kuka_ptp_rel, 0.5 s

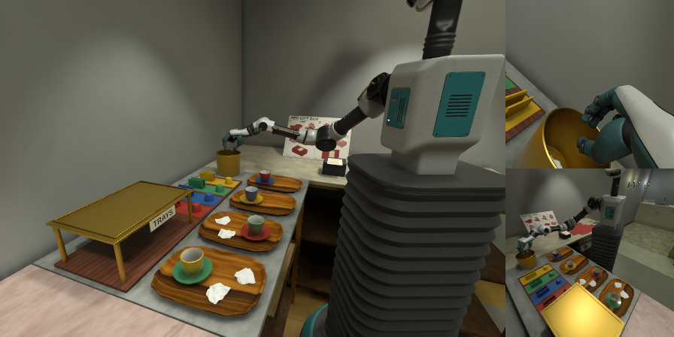R joints 23 42 80 43 -40 -3, 619 -526 144, 45 -4 -89, 89 -8 45, 20, tips 15 29 124, 24 65 125, 6 64 125, -10 40 66, -21 39 60. Torso joints 374. Base. Camera 514 676 445, -2 -95 -32, -100 1 2

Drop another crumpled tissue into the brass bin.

PTP_REL {A1 -1.83, A2 0.01, A3 16.42, A4 -0.83, A5 -23.39, A6 4.60}
GRIP(20.1)
